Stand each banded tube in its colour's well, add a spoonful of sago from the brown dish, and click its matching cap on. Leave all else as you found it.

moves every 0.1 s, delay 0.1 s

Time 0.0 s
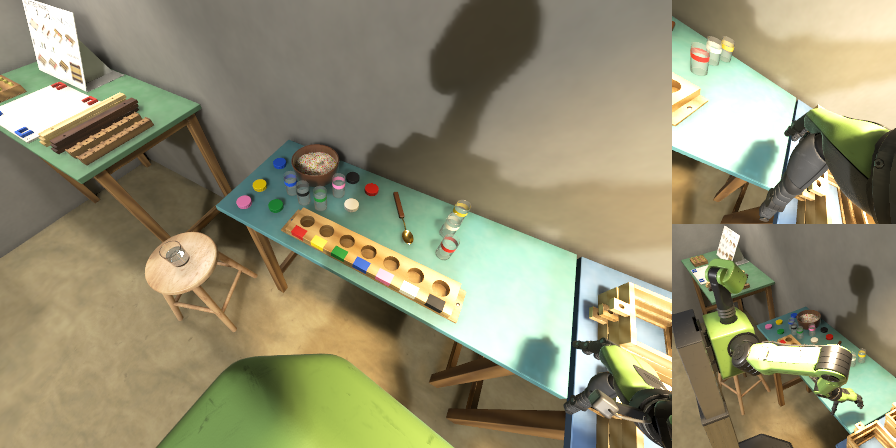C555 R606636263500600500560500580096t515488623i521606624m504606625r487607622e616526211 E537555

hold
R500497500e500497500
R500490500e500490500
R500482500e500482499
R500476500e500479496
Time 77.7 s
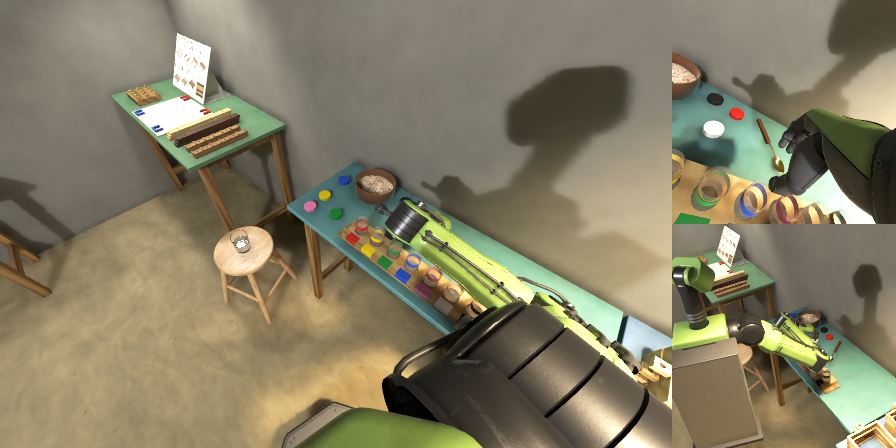C549 R563642363516598509583481552045t515517625i524577625m507577626r490540566e585611294 E470549

R542500537500524499500
R539501534499526502500
R535502529499526504500
R528503522500526505500
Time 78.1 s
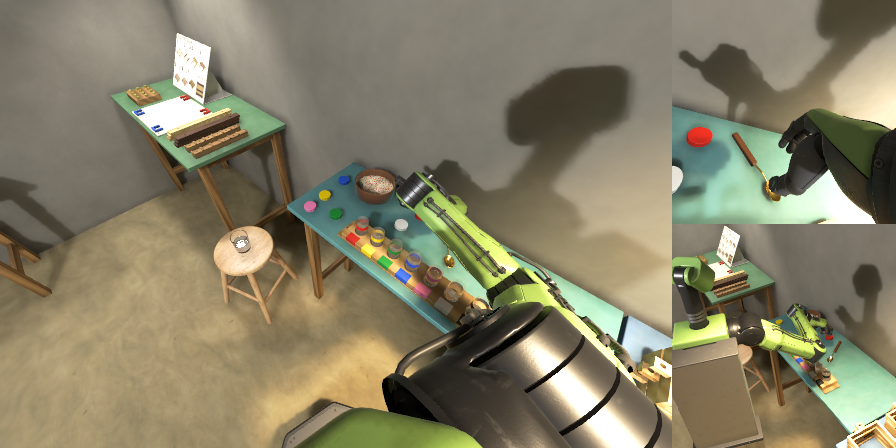C549 R577642376518598502595482525045t515517625i524577625m507577626r490540566e579609303 E470549

R522504516500525506500
R516505512501525506500
R512505509502525506500
R508504505503526505500
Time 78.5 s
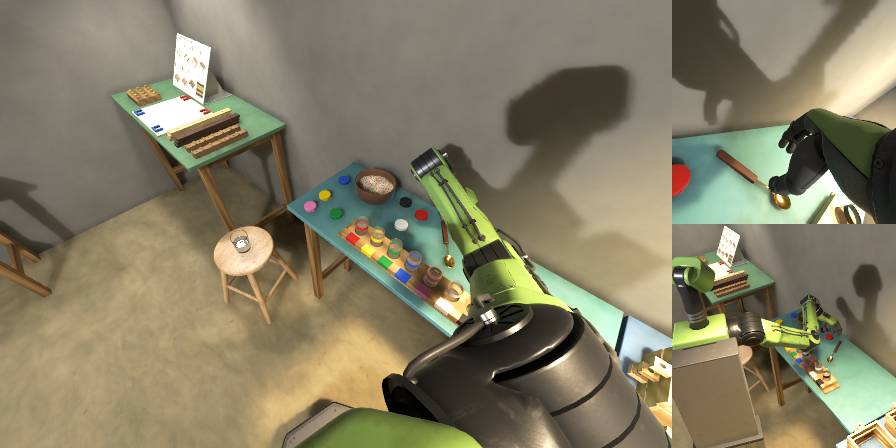C549 R587645384508600496598492483045t515517625i524577625m507577626r490540566e568603318 E470549

R506504504503524504500
R507508505503515503500
R509515506502505502500
R506528505501494501500
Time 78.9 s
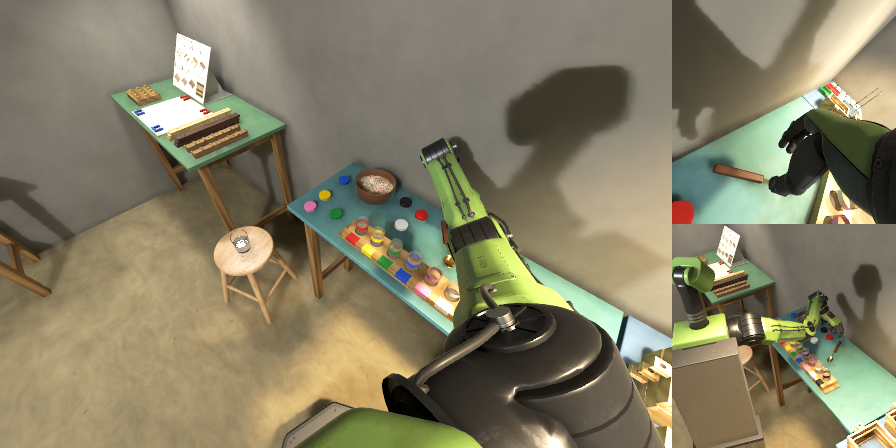C549 R590647386501600499590498457045t515517625i524577625m507577626r490540566e564599323 E470549

R503538503501487501500
R501536501500486500500
R500525501501488500500
R499513500501493500500
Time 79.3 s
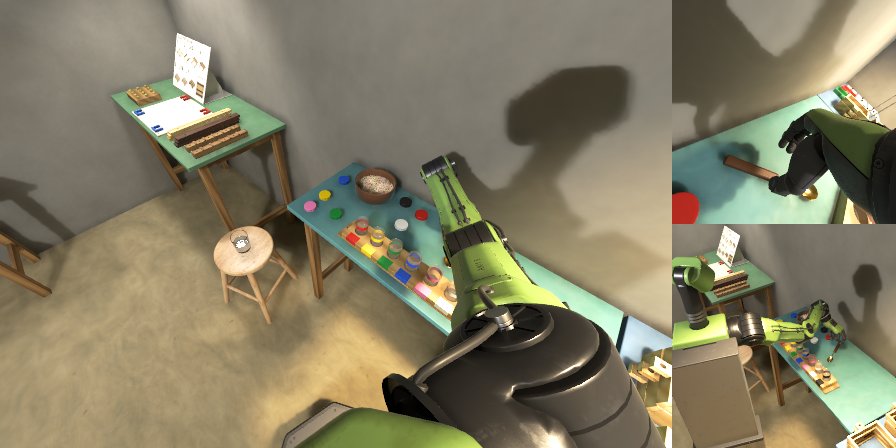C549 R592660388500600499595500469045t515517625i524577625m507577626r490540566e563602322 E470549

R499505500500497500500
hold
R500500500
hold
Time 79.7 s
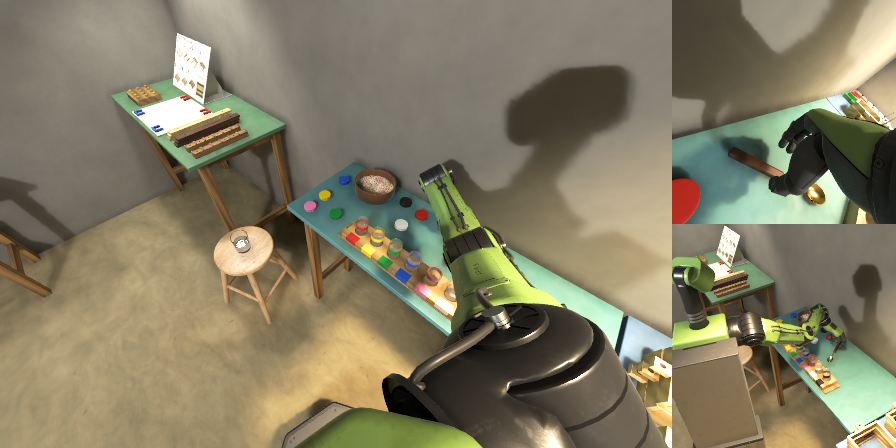C549 R592664388500600500597500476045t515517625i524577625m507577626r490540566e563604320 E470549

hold
R499508501500494500500t500505500i500495500m500494500
R499517501500489500500
R499522500500487500500t500505500i500495500m500494500
R499520501501487500500t500505500i500495500m500494500
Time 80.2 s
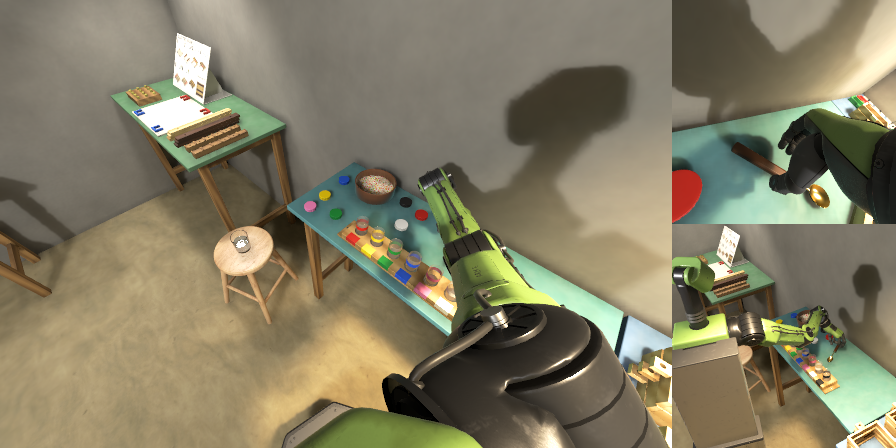C549 R592669388500600499599500486037t515521625i524573625m507571626r490540566e563606318 E470549

R499512500501492500500t500505500i500495500m500494500
Rt500505500i500495500m500494500
Rt500505500i500495500m500494500
R500500500500500500500t500505500i500495500m500494500
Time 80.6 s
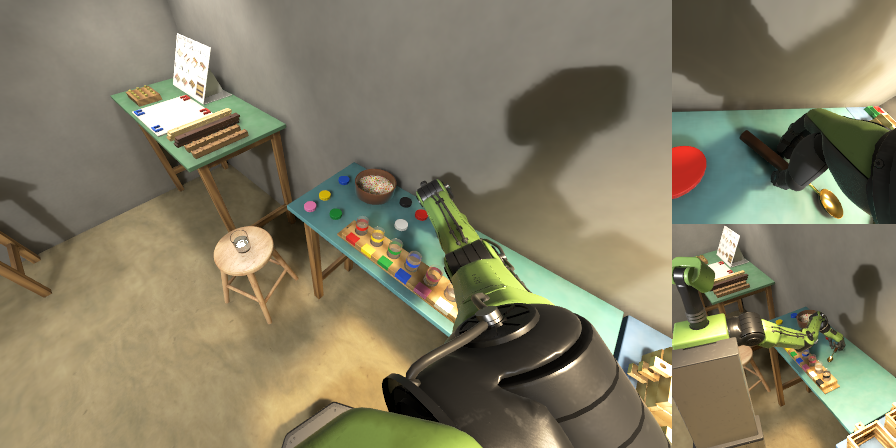C549 R591673388500600500600500495026t515525625i524567625m507565626r490540566e564608316 E470549

Rt500505500i500495500m500494500
R500500500t500505500i500495500m500494500
Rt500506500i500495500m500494500
Rt500501499i500495500m500499499
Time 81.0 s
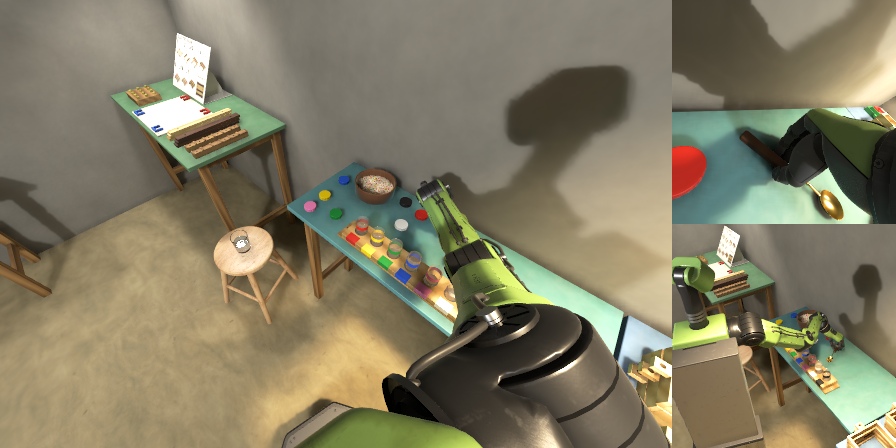C549 R591673388500600500600500495015t515530625i524561625m507559626r490540566e564608316 E470549

Rt500506498i500498499m499496498
Rt501515495i499495498m499493496r500500498
Rt502523492i498492496m499489495r500500497
Rt502524492i498491497m499488495
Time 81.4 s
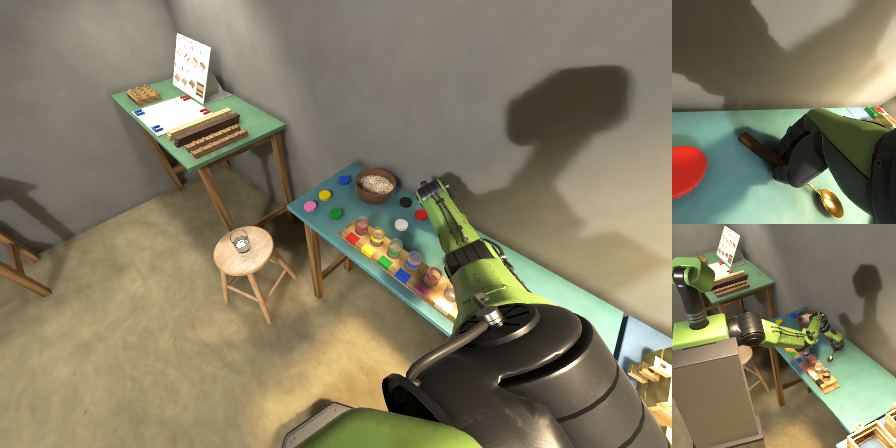C549 R591673388500600500600500495012t515531625i524559625m506557626r490540566e564608316 E470549

Rr500499497
Rt502522492m499488494r500498497
Ri499490496
Rr500498497
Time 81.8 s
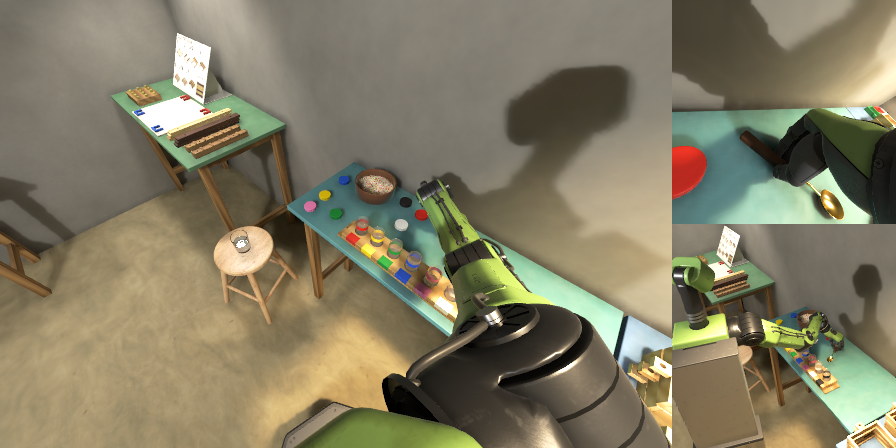C549 R591673388500600500600500495011t515533624i523560625m506557626r490539562e564608316 E470549

hold
Rm500490495
hold
hold
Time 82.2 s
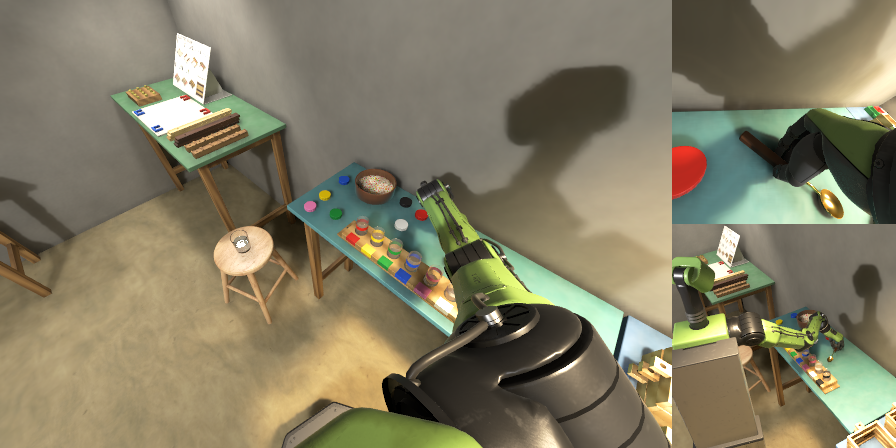C549 R591673388500600500600500495011t515533624i524559625m507557626r490537559e564608316 E470549

hold
hold
R499488502500504500500
R497476504500509500500
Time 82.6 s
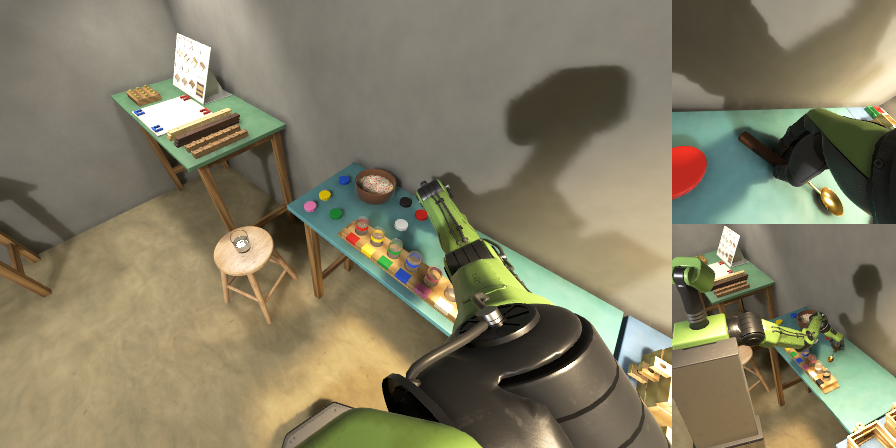C549 R591673388500600500600500495011t515533624i524559625m507558626r490537559e564608316 E470549

R489464508501511501500
R479458511502510503500
R466460516502503505500
R455468519503495506500
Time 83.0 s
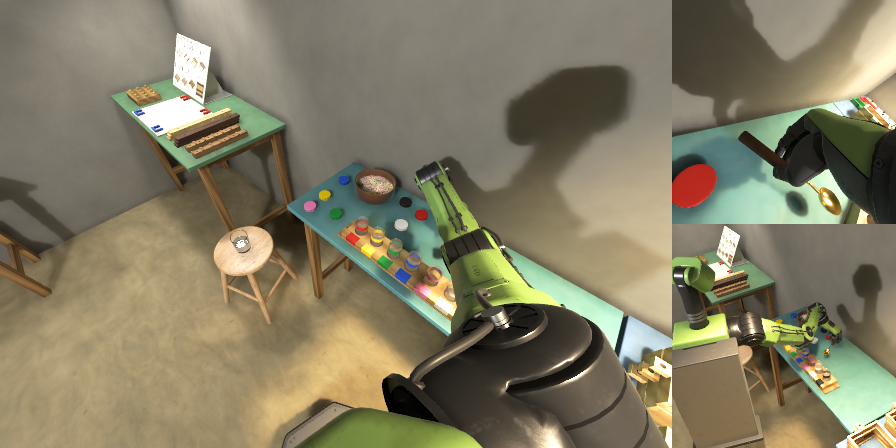C549 R587660391498600502598502482011t515533624i524559625m507558626r490537559e562604321 E470549

R447477520504487507500
R444483519505483507500
R442487519506480506500
R441489517507478506500
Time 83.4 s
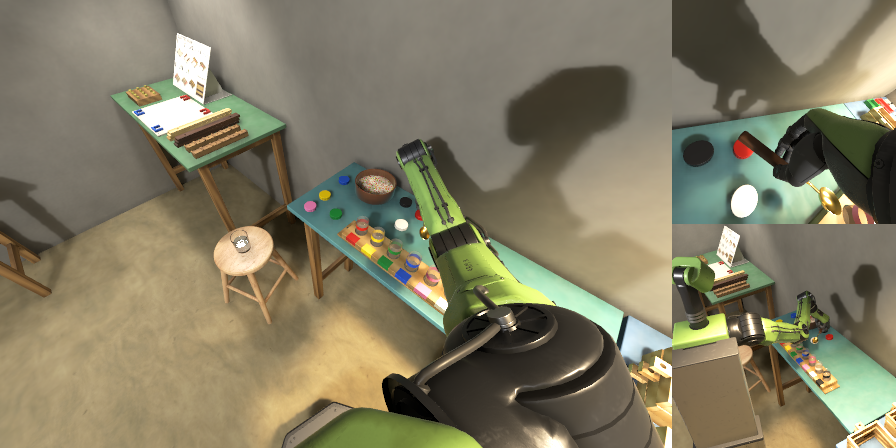C549 R565649399488599506599512497011t515533624i524559625m507558626r490537559e555604323 E470549

R440489514507477506500
R440487512508477505500
R440484510509477505500
R440483507509478505500
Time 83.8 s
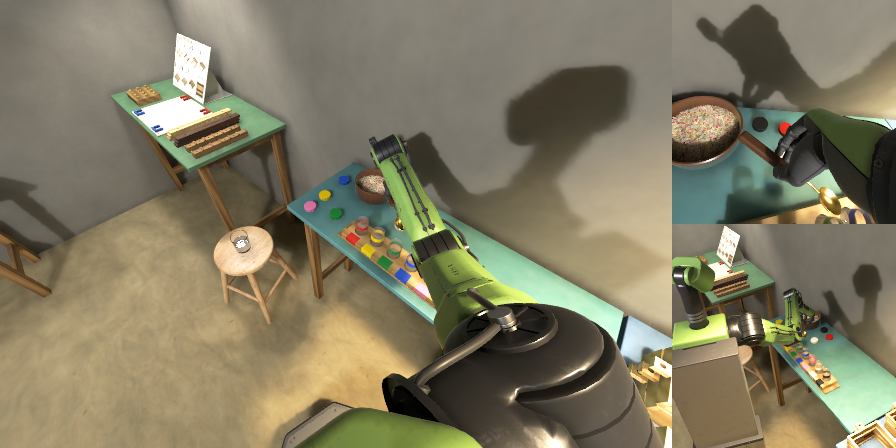C549 R540644405478597511593518531011t515533624i524559625m507558626r490537559e548608322 E470549

R440480504509478505500
R440477502510478504500
R441474499511479504500
R443473495512480504500
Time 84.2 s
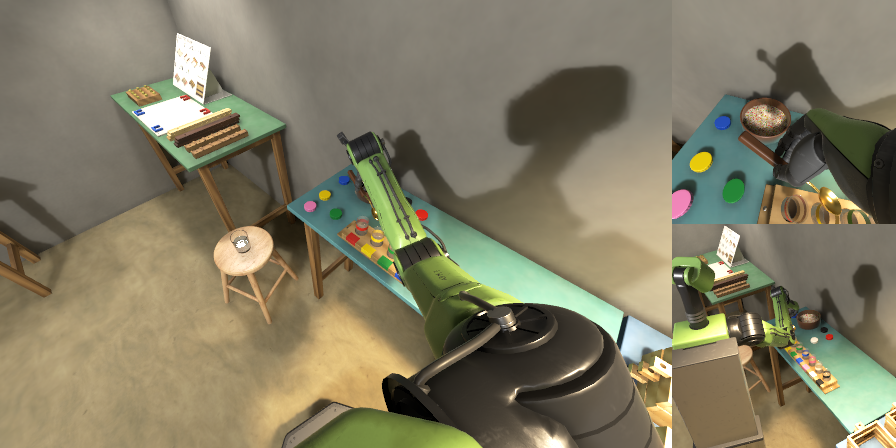C549 R515635407468593514577517561011t515533624i524559625m507558626r490537559e539612320 E470549

R444473492513479504500
R444475489514479503500
R447482487514480503500
R453493486514482503500
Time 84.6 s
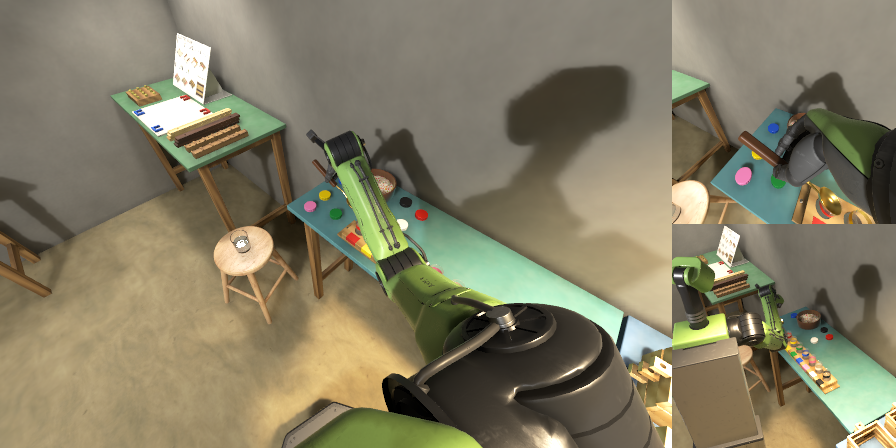C549 R492624405458588520554507584011t515533624i524559625m507558626r490537559e530616317 E470549

R463510487512486503500
R474524489508490503500
R486529492504494502500
R494526495502497501500
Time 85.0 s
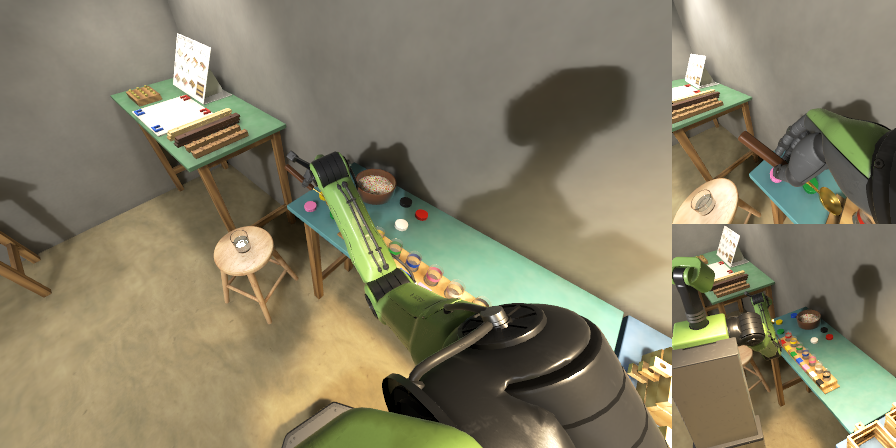C549 R476626400450583524535494594011t515533624i524559625m507558626r490537559e526623308 E470549

R498516497
hold
hold
R500500499500500500500
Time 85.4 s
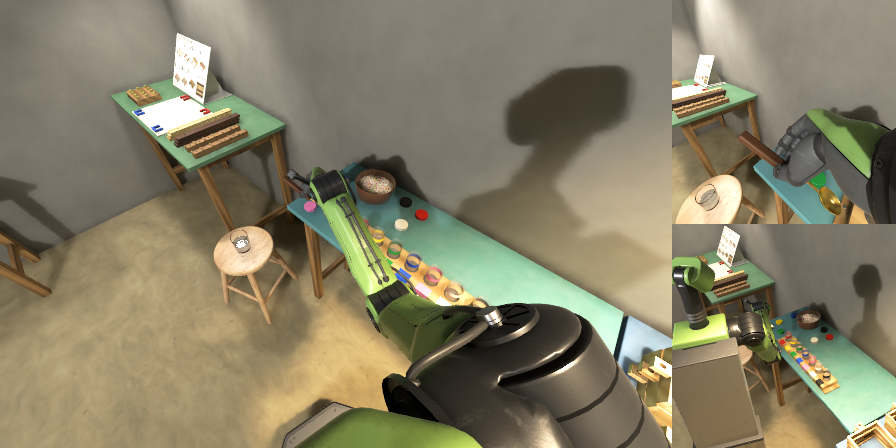C549 R474633398448582524532492594011t515533624i524559625m507558626r490537559e527625304 E470549

B500500501
R500500500 B505500504
B513500511
B523500519
B533501527
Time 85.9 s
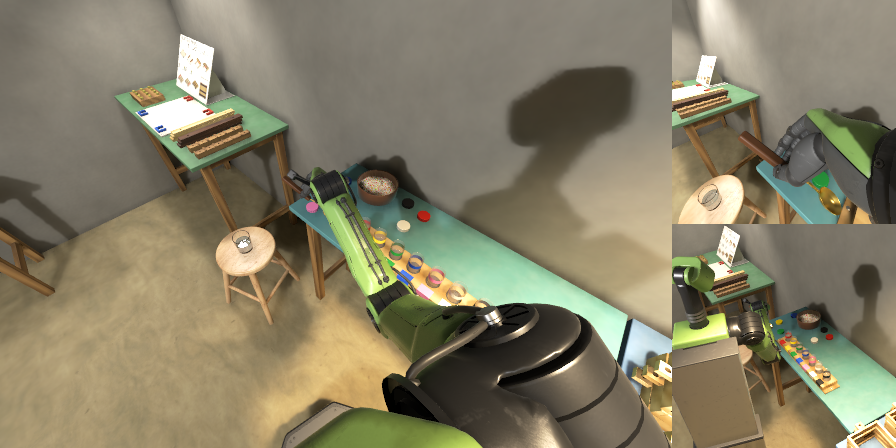C549 R474633399448582525532492594011t515533624i524559625m507558626r490537559e526626305 E470549

R497501502 B541501534
B549502539
B556502545
B561503549
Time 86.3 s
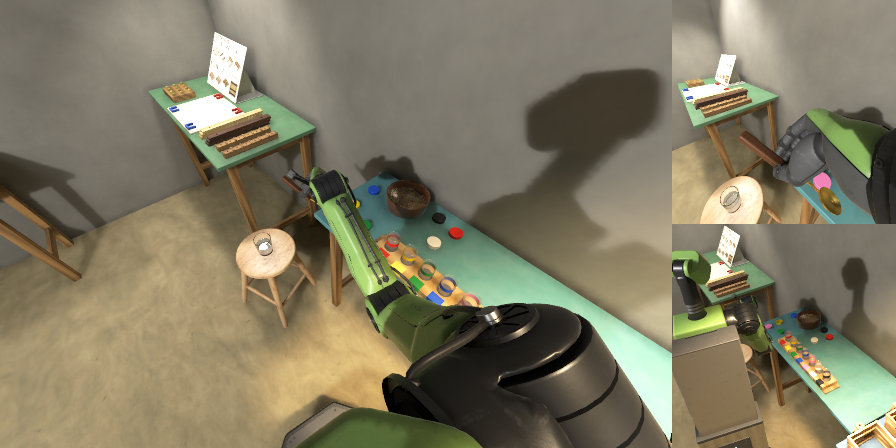C549 R474633398448582524532492594011t515533624i524559625m507558626r490537559e523626308 E470549

R498501501 B566503553
B569503556
B571504557
B571504559
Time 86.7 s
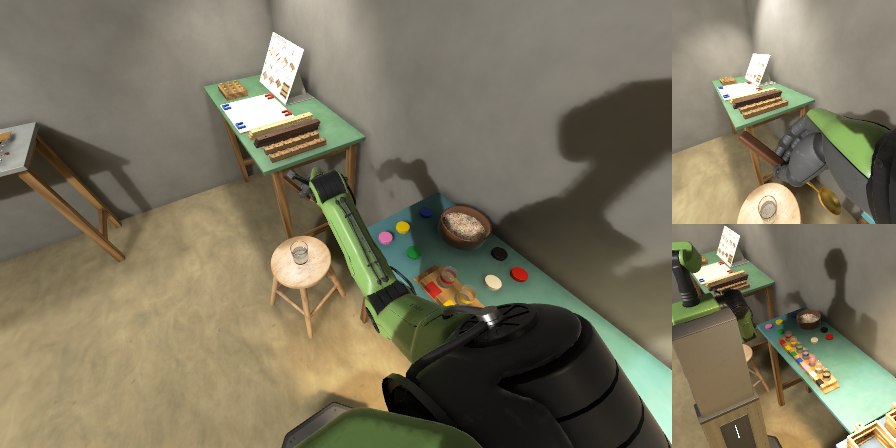C549 R474633398448582524532492595011t515533624i524559625m507558626r490537559e526625304 E470549

B570504557
B567503554
B563503551
B558503547
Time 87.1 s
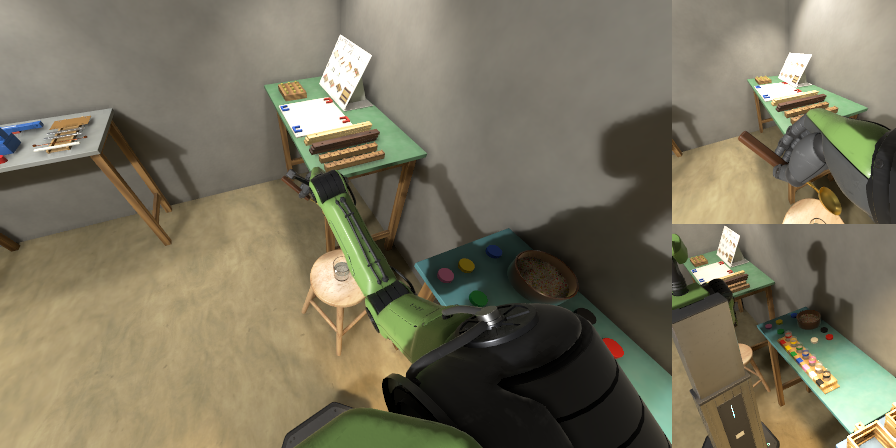C549 R474633398448582524532493595011t515533624i524559625m507558626r490537559e526625304 E470549

B552503543
B545502536
B537501528
R502498498 B528501521
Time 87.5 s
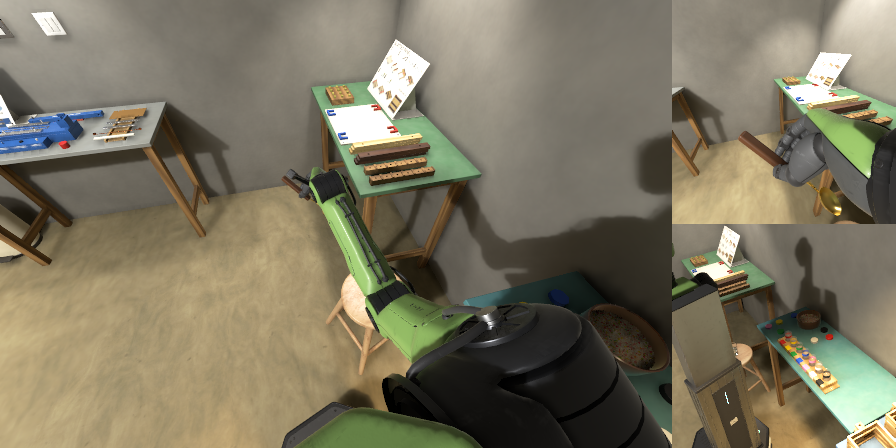C549 R474633398448582524532493595011t515533624i524559625m507558626r490537559e525625305 E470549

B518501515
R502499498 B509501507
B502501499
B499501493
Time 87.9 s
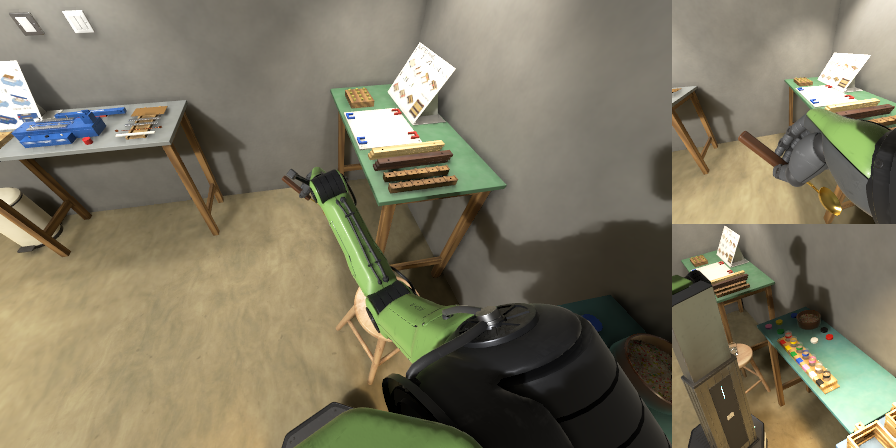C549 R475633398448582524532492594011t515533624i524559625m507558626r490537559e527625304 E470549

B499501486
B500501478
R500500501 B500501471
B500501463
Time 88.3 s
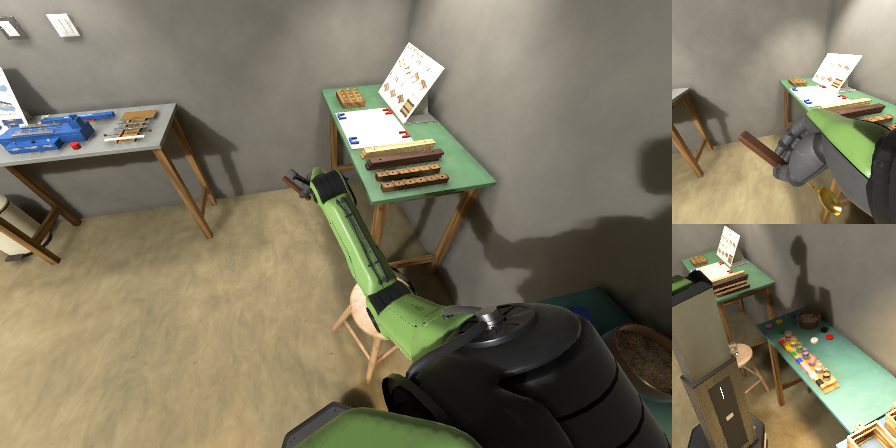C549 R474633398448582524532492594011t515533624i524559625m507558626r490537559e527626304 E470549

B500501457
R501499499 B500501450
B500501445
R501500500 B500501439
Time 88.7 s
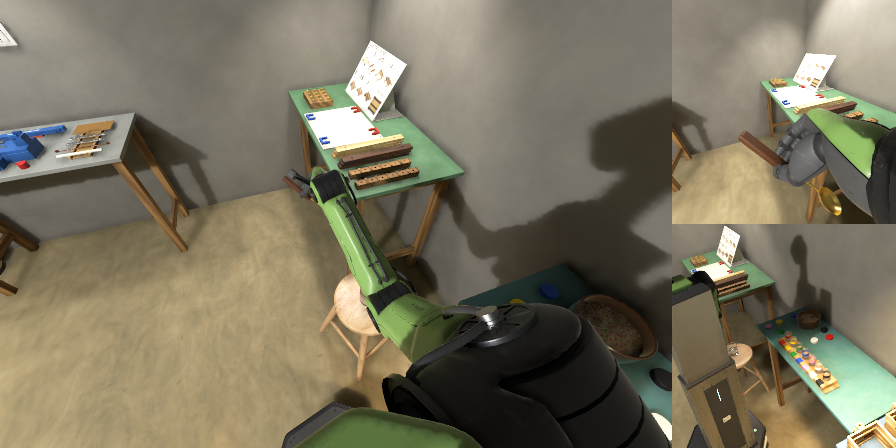C549 R475633398448582524532492594011t515533624i524559625m507558626r490537559e529625304 E470549

B501501434
B501501429
R500500500500500500500 B501501425
B500501422
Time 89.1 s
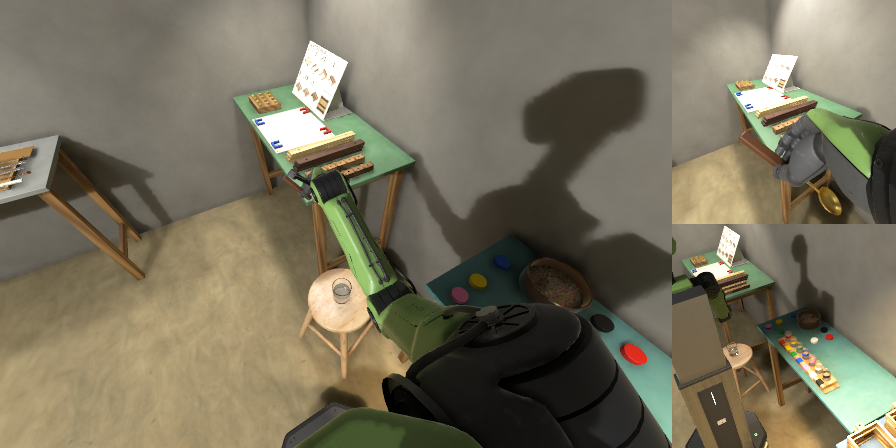C549 R475633398448582525532492594011t515533624i524559625m507558626r490537559e527625304 E470549

B500501420
B500501417
B501501415
R501500500 B501501413
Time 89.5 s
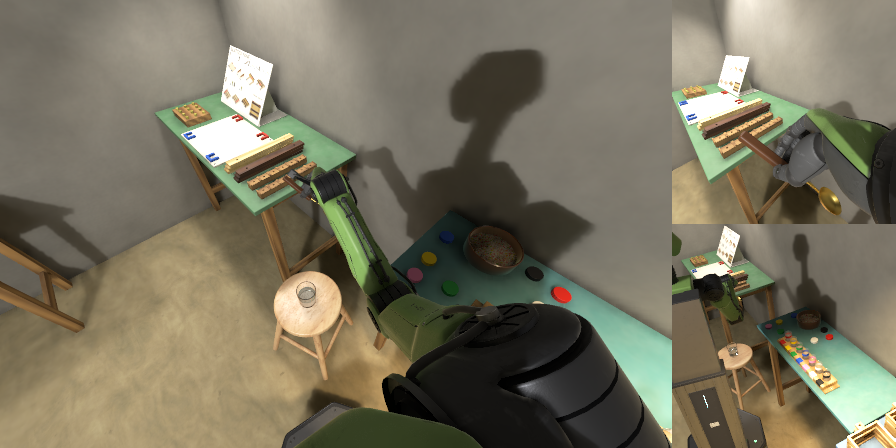C549 R475633399448582524532492594011t515533624i524559625m507558626r490537559e529625303 E470549

B501501412
B501501412
B501501414
B501501415
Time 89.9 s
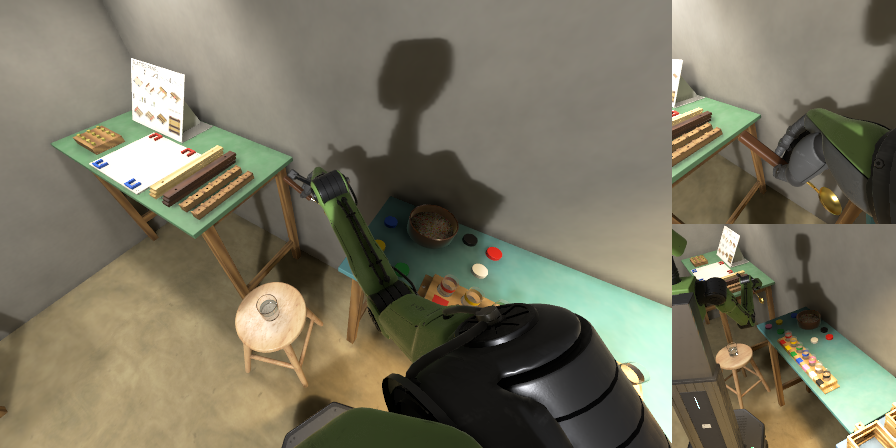C549 R475633399448582525532492594011t515533624i524559625m507558626r490537559e529626303 E470549

B501501417
B501501419
B501501422
B501501426
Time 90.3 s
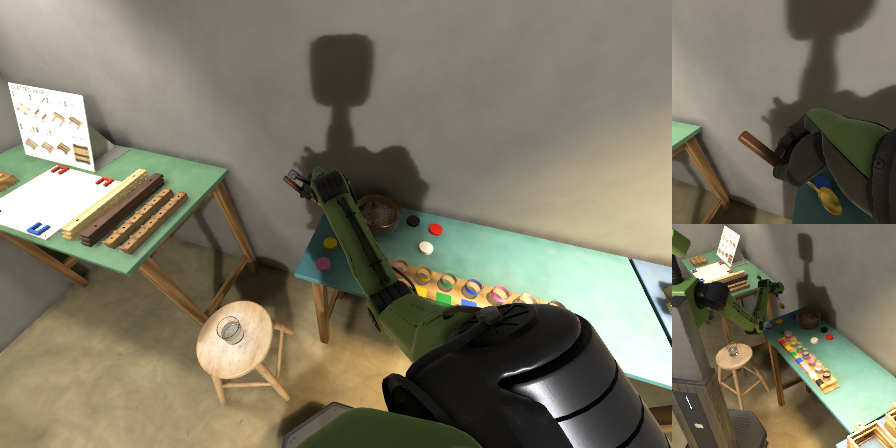C549 R475633398448582525532492594011t515533624i524559625m507558626r490537559e529626303 E470549

B501502430
B501502435
R499499499 B502502441
B502502446
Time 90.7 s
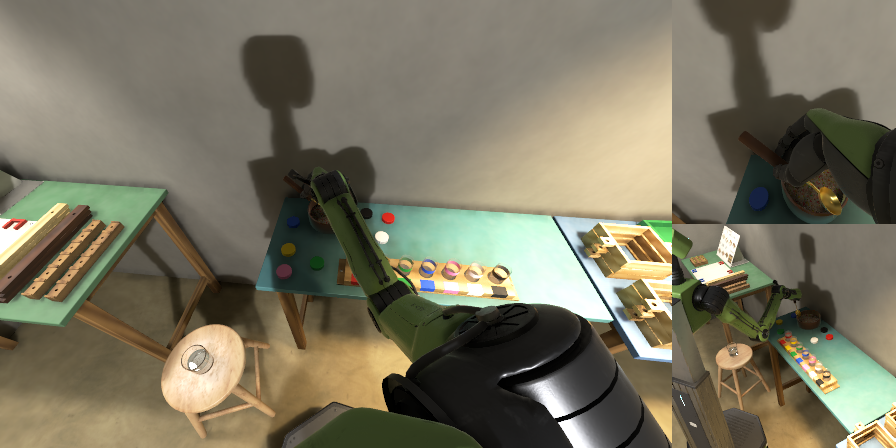C549 R475633399448582525532492594011t515533624i524559625m507558626r490537559e527626304 E470549

R499500500 B501502451
B501502458
B501502466
R499499500 B501502472
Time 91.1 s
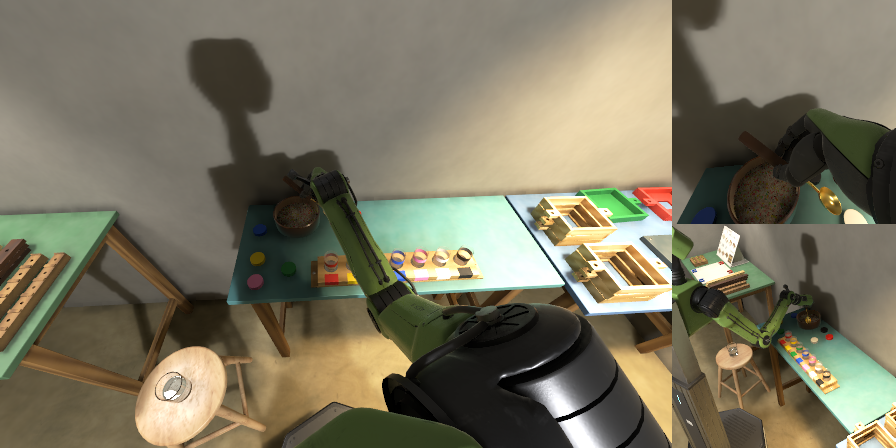C549 R475633398448582524532492594011t515533624i524559625m507558626r490537559e527626304 E470549

B501502479
R499500500 B502502486
R499500500
hold
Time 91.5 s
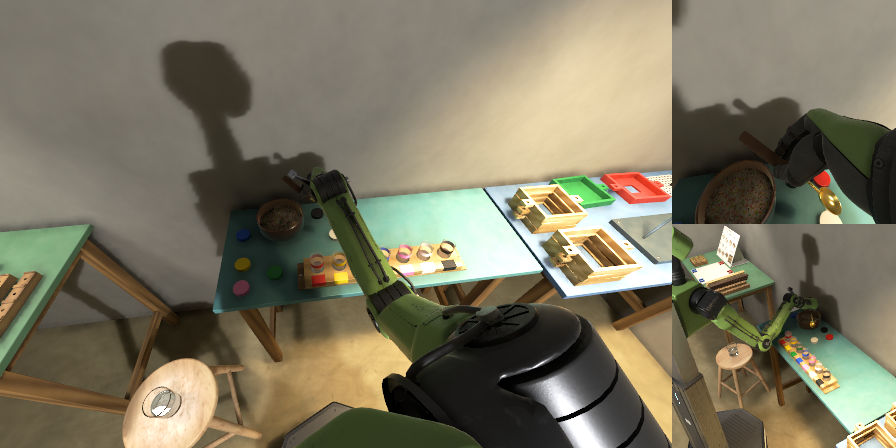C549 R474633398448582524532492594011t515533624i524559625m507558626r490537559e526625304 E470549

hold
hold
R491499500500498501500 B500500500
R480498501501496502500
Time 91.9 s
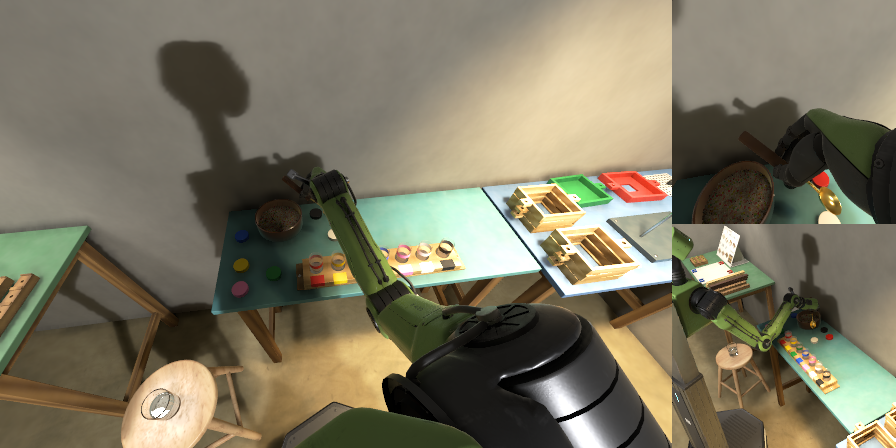C549 R474633398448582524532492594011t515533624i524559625m507558626r490537559e526625304 E470549

R467497503501494503500
R457497504501493503500
R449497505501492504500
R446497505502492504500
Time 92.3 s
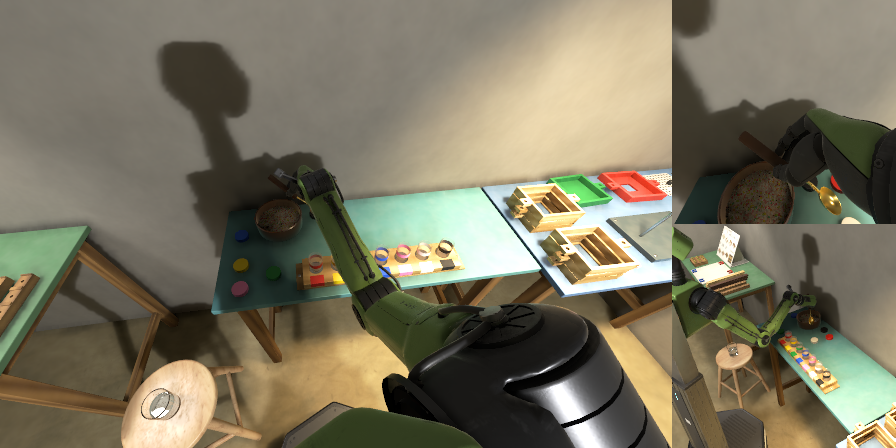C549 R462632399444580521525492597011t515533624i524559625m507558626r490537559e517623305 E470549

R445496505502492504500
R445497506501493505500
R447499507501494505500
R451501507501495504500
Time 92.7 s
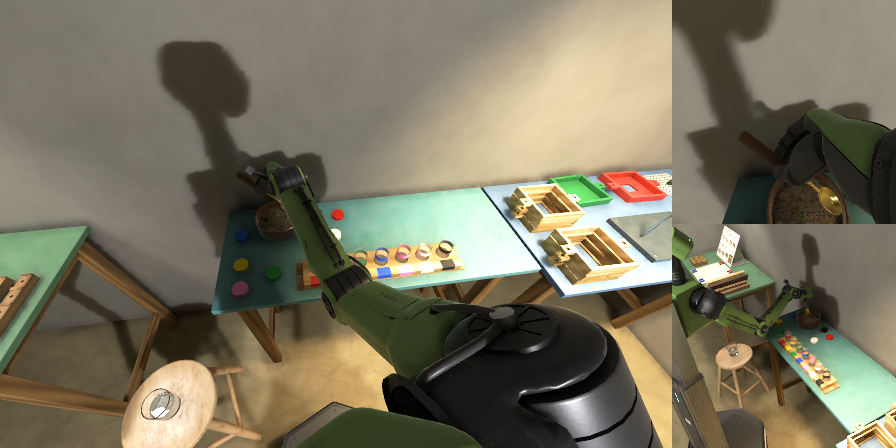C549 R435631402436575515513492599011t515533624i524559625m507558626r490537559e500613310 E470549

R461505505501496503500
R473509504501498503500
R487514502
R497515501
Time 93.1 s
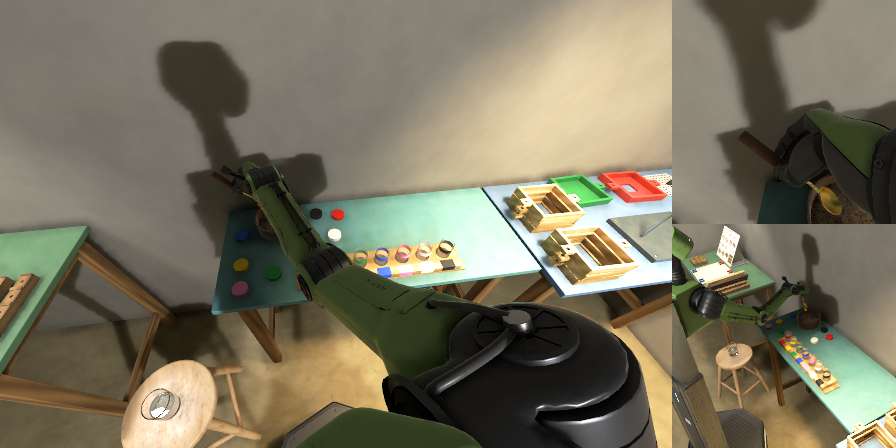C549 R420634404432572512508491599011t515533624i524559625m507558626r490537559e493606313 E470549

R501512500
hold
hold
R500500500
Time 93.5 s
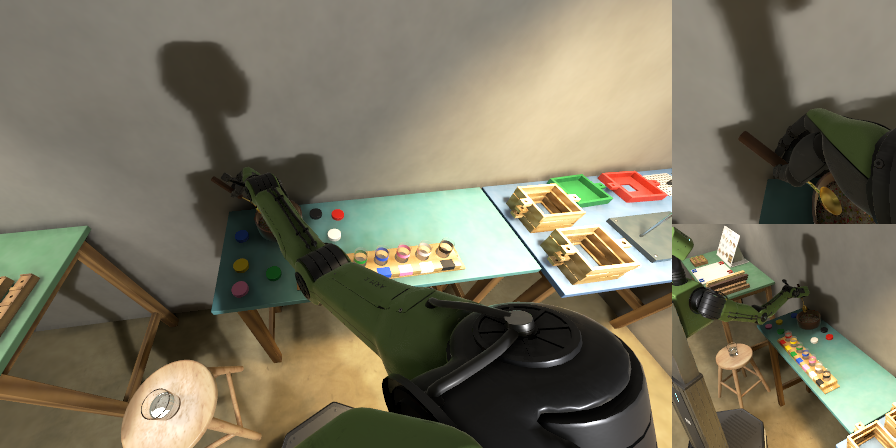C549 R420637404432572512509491599011t515533624i524559625m507558626r490537559e493606313 E470549

hold
hold
R501511499499500499500
R502522499499500498500
R504528499
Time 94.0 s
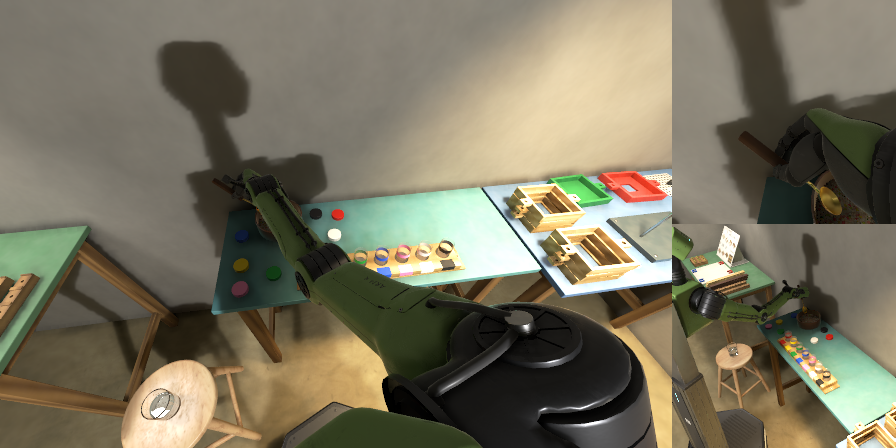C549 R420642404433573512508492599011t515533624i524559625m507558626r490537559e493606313 E470549

R507526500500501499500
R511522500499501499500
R516516500499502498500
R521510499500502498500
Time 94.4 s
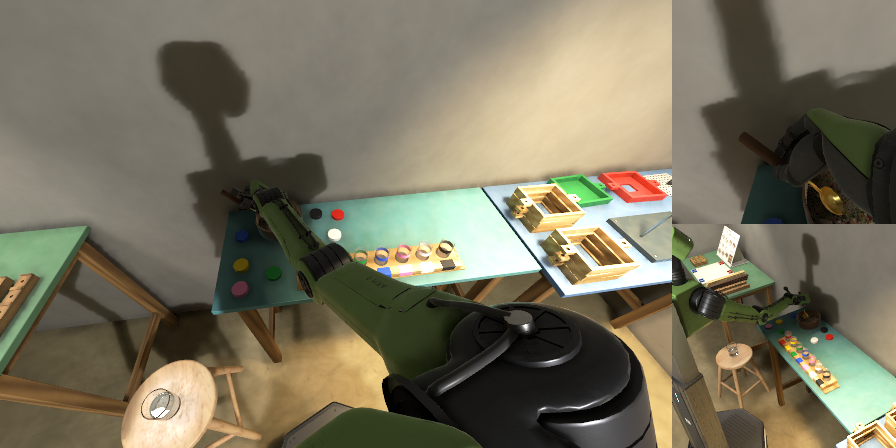C549 R424651404434574512509492599011t515533624i524559625m507558626r490537559e494607313 E470549

R524505500500503498500
R526502500500503498500
R525502500499503498500
R524503499499502496500
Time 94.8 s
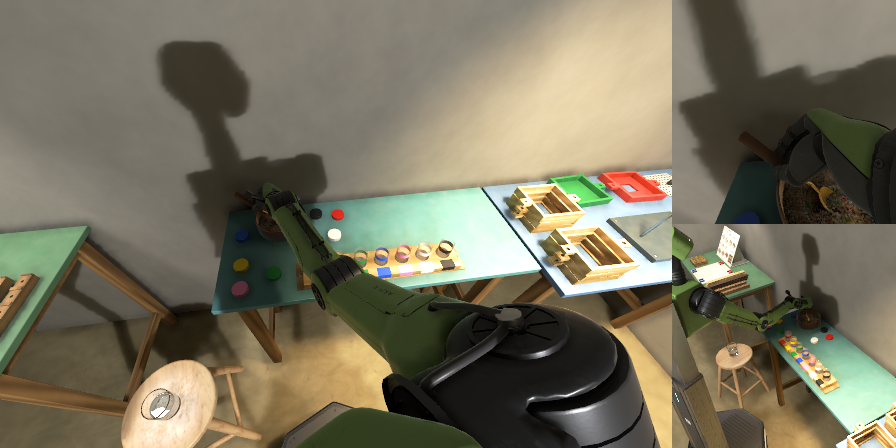C549 R434653404436576514513492599011t515533624i524559625m507558626r490537559e500613310 E470549

R519503499499500495500
R508507497499496491500
R497510494498491487500
R491511491499488486500
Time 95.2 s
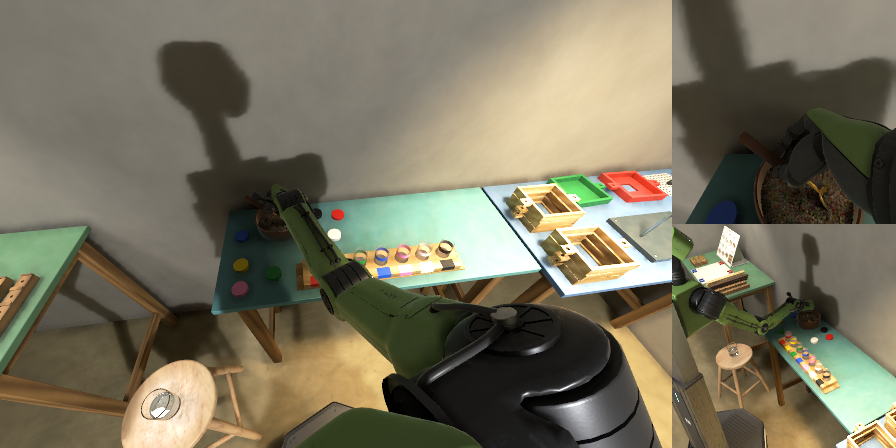C549 R440656403444582511509493599011t515533624i524559625m507558626r490537559e504616309 E470549

R489509491499488487500
R491502493499491492500
R493494498500496497500
R496490501500501501500
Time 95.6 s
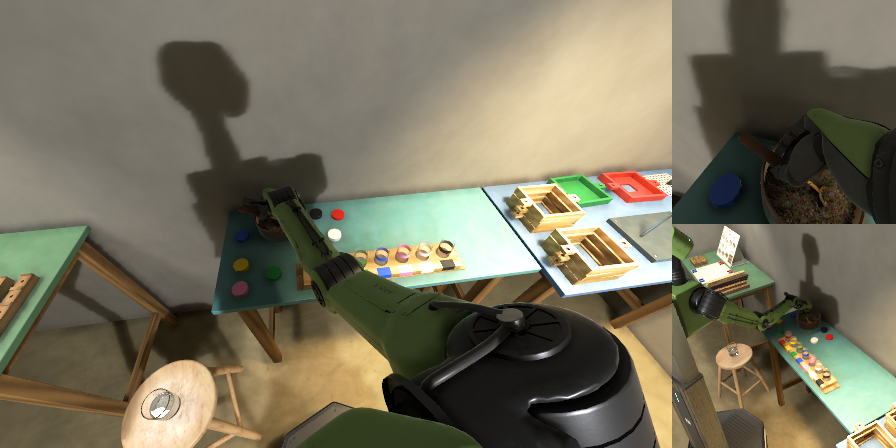C549 R437658399457590503494494600011t515533624i524559625m507558626r490537559e500612311 E470549

R498487504500503504500
R500487505500505506500
R502487506501506507500
R503487505501506507500
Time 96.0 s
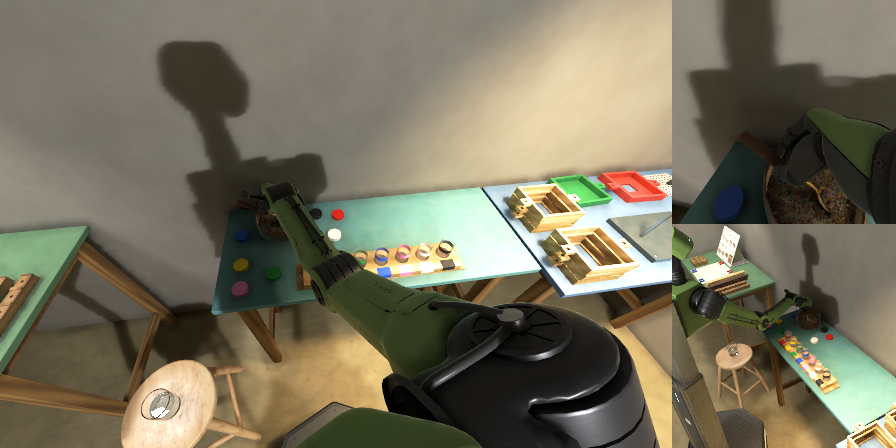C549 R436653401451587505499494600011t515533624i524559625m507558626r490537559e500612311 E470549

R502488504500505506500
R499492501500501502500
R495495498500497497500
R492499496500494494500
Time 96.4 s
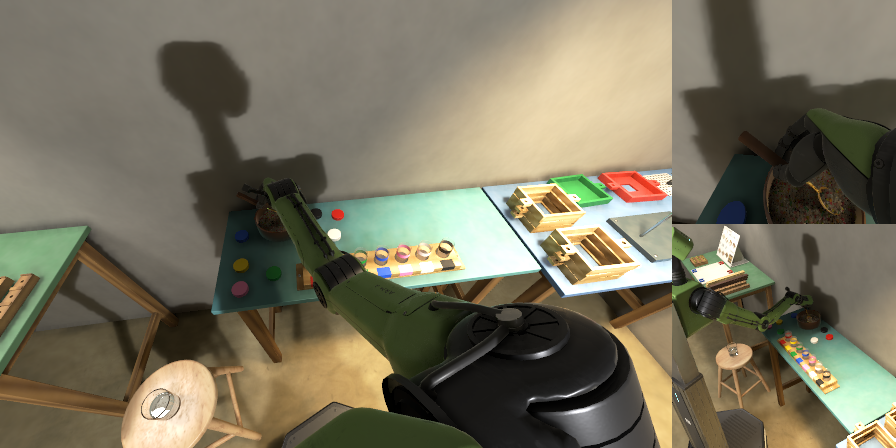C549 R436649402447584508504493600011t515533624i524559625m507558626r490537559e501613311 E470549

R492501494499492492500
R492501492500490490500
R492502489500488489500
R491503487501487489500
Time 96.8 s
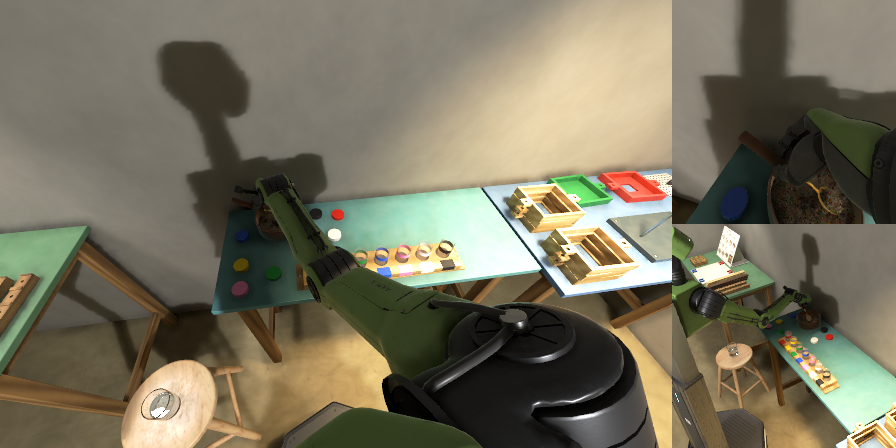C549 R434650399458591502490494599011t515533624i524559625m507558626r490537559e498610312 E470549

R492503485501485488500
R494505484502484487500
R496505483503484488500
R498505482503484489500
